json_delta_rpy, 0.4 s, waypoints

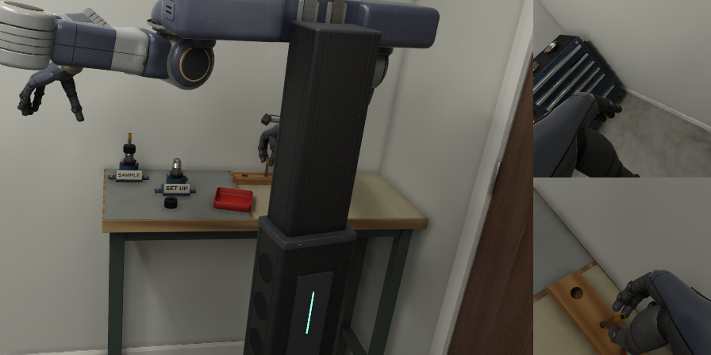R 574 -277 76, 0 0 -100, 99 11 0, 17, tips 15 31 125, 24 64 125, 6 63 125, -10 40 66, -22 39 60. L 360 400 314, 11 -9 -99, -65 -76 0, 96, tips 15 12 123, 21 -106 124, 4 -106 125, -13 -107 122, -28 -104 102. Base. Camera -956 568 704, 81 -45 -37, -44 -89 11

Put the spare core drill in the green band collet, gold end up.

{"right": {"position": {"x": 0.1, "y": 0.4, "z": -18.6}, "rotation": {"roll": 0.0, "pitch": -0.1, "yaw": 0.0}, "grip": 0.04, "thumb": {"thumb_x": 0.1, "thumb_y": 7.5, "thumb_z": 0.0}, "index": {"index_x": 0.0, "index_y": -6.7, "index_z": 0.1}, "middle": {"middle_x": 0.0, "middle_y": -7.7, "middle_z": 0.1}, "little": {"little_x": 0.3, "little_y": 0.0, "little_z": 0.1}}, "left": {"position": {"x": 0.0, "y": -0.1, "z": 0.0}}, "base": {"forward": 0.2, "left": 0.0, "turn_left": 0.0}}
